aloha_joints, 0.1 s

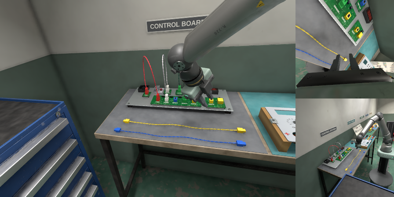R joints 58 23 26 109 134 -69 31, 322 -365 128, -42 -36 -84, -52 -66 54, 28. Torso joints 430. Base. Camera 384 162 438, 27 -83 -49, -96 -25 -10
[1.020, 0.401, 0.453, 1.908, 2.344, -1.197, 0.545, 0.25, 0.430, 0.000, 0.000, 0.000]

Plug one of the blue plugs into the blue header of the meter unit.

[1.039, 0.415, 0.482, 1.910, 2.397, -1.299, 0.328, 0.25, 0.430, 0.000, 0.000, 0.000]
